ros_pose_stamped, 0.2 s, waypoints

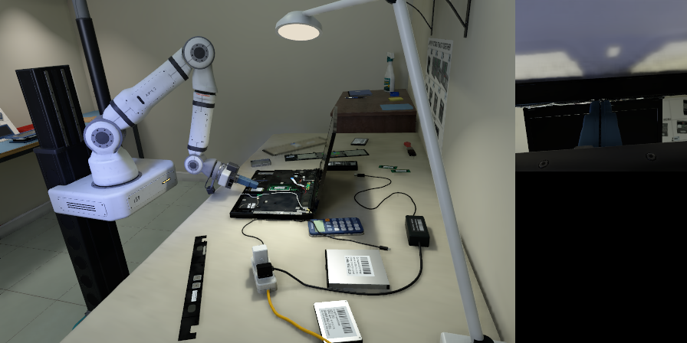R 475 216 35, 87 25 -42, -28 96 -1, 0. Base. Camera 962 -798 505, -39 85 -35, 92 39 -9
pose: {position: {x: 0.4746, y: 0.2159, z: 0.0347}, orientation: {x: -0.119, y: 0.834, z: 0.072, w: 0.534}}
gripper: {position: 0.0001}
base: {forward: 0.0000, left: 0.0000, turn_left: 0.000}

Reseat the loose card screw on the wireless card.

pose: {position: {x: 0.4661, y: 0.2143, z: 0.0343}, orientation: {x: -0.114, y: 0.835, z: 0.070, w: 0.534}}
gripper: {position: 0.0014}
base: {forward: -0.0004, left: 0.0000, turn_left: 0.000}
